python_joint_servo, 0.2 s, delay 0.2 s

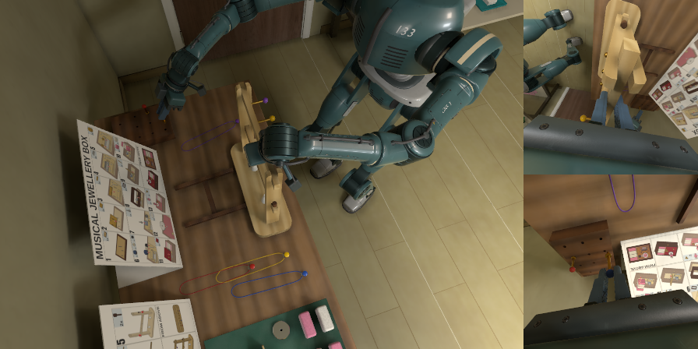R joints 67 39 -62 69 47 -69 44, 676 -337 140, 54 -14 -83, 28 96 2, 12. L joints 95 13 -67 45 101 -104 -74, 576 72 329, -14 -39 -91, 93 -37 1, 13. Torso joints 366. Base. Camera 840 409 1097, -26 -35 -90, -78 62 -2
right.servo_j([1.169, 0.684, -1.080, 1.196, 0.815, -1.207, 0.762])
right.gripper.move(0.012)
left.servo_j([1.660, 0.228, -1.172, 0.789, 1.767, -1.818, -1.283])
left.gripper.move(0.013)
torso.move(0.366)
base.move(0.000, 0.000, 0.000)

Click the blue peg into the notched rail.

right.servo_j([1.213, 0.812, -1.053, 1.542, 0.819, -1.207, 0.749])
right.gripper.move(0.000)
left.servo_j([1.634, 0.227, -1.182, 0.789, 1.759, -1.804, -1.292])
left.gripper.move(0.000)
